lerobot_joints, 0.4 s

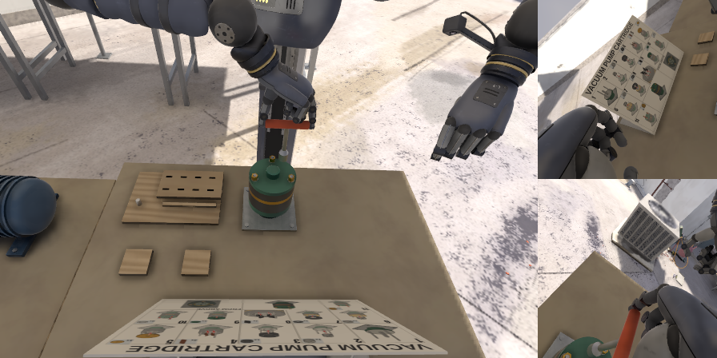R joints 88 19 -92 107 100 -53 -21, 382 92 1122, 0 0 -100, -24 97 0, 59, tips 15 -4 125, 15 96 126, 6 45 63, -10 43 56, -22 41 51. L joints 40 102 -45 125 93 -44 3, 418 370 1150, 1 -1 -100, -91 42 -1, 15, tips 17 -26 106, 17 -68 108, 7 -44 74, -10 -40 66, -21 -39 59. Torso joints 838. Base. Camera 865 143 1490, -65 -11 -75, -23 97 6
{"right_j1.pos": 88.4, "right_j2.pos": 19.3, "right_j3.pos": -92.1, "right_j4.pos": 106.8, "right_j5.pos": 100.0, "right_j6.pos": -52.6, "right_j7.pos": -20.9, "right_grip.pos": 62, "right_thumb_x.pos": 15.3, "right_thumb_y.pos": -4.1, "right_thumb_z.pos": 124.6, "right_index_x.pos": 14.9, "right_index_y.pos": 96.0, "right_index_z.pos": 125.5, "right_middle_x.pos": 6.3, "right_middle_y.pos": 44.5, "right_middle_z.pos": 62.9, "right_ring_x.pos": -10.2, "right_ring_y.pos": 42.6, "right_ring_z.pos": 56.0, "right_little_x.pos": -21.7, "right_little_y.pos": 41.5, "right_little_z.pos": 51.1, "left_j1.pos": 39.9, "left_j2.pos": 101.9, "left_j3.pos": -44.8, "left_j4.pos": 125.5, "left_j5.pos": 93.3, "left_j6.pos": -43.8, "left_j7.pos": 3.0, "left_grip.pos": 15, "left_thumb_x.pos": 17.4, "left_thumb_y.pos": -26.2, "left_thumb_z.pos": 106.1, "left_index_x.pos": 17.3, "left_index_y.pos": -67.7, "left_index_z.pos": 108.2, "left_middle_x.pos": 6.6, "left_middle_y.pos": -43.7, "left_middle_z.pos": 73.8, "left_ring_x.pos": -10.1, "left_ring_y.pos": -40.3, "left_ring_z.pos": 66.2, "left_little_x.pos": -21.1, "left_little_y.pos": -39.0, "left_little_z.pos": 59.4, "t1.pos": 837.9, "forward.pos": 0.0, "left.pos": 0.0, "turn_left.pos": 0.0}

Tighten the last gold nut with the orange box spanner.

{"right_j1.pos": 84.5, "right_j2.pos": 17.6, "right_j3.pos": -87.3, "right_j4.pos": 101.2, "right_j5.pos": 112.4, "right_j6.pos": -65.4, "right_j7.pos": -49.8, "right_grip.pos": 46, "right_thumb_x.pos": 14.3, "right_thumb_y.pos": 7.9, "right_thumb_z.pos": 125.6, "right_index_x.pos": 15.3, "right_index_y.pos": 83.2, "right_index_z.pos": 126.9, "right_middle_x.pos": 6.3, "right_middle_y.pos": 44.6, "right_middle_z.pos": 63.0, "right_ring_x.pos": -10.4, "right_ring_y.pos": 42.9, "right_ring_z.pos": 55.6, "right_little_x.pos": -21.0, "right_little_y.pos": 40.6, "right_little_z.pos": 51.8, "left_j1.pos": 40.0, "left_j2.pos": 102.0, "left_j3.pos": -44.7, "left_j4.pos": 125.5, "left_j5.pos": 93.4, "left_j6.pos": -43.8, "left_j7.pos": 2.9, "left_grip.pos": 16, "left_thumb_x.pos": 17.3, "left_thumb_y.pos": -25.5, "left_thumb_z.pos": 106.8, "left_index_x.pos": 17.3, "left_index_y.pos": -68.2, "left_index_z.pos": 108.1, "left_middle_x.pos": 6.6, "left_middle_y.pos": -43.8, "left_middle_z.pos": 73.7, "left_ring_x.pos": -10.1, "left_ring_y.pos": -39.5, "left_ring_z.pos": 66.0, "left_little_x.pos": -21.4, "left_little_y.pos": -39.4, "left_little_z.pos": 59.0, "t1.pos": 837.8, "forward.pos": 0.1, "left.pos": 0.0, "turn_left.pos": 0.0}
